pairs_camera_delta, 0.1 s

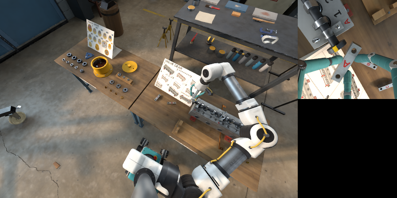R 344 -18 868, 1 45 89, -100 -6 5, 24, tips 0 -16 201, 17 10 200, -17 10 200. Base. Camera 1009, 0 -44 -90

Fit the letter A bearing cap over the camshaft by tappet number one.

position x=+48 y=+14 z=-10 rotation rx=+0.1 ry=+11.2 rz=+21.8 grip=-15 thumb thumb_x=+0 thumb_y=+11 thumb_z=-4 index index_x=-3 index_y=-9 index_z=-2 middle middle_x=+2 middle_y=-9 middle_z=-2
